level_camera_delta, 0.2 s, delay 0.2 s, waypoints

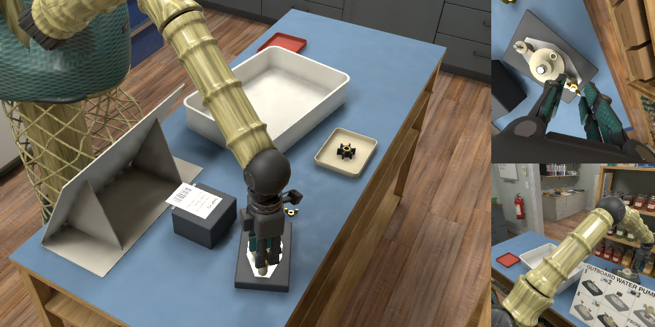R 42 888 718, 0 100 1, 27 1 -96, 34. Base. Camera 989, 0 67 75, 100 0 0

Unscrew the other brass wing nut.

R500500501500558501500 B500500500
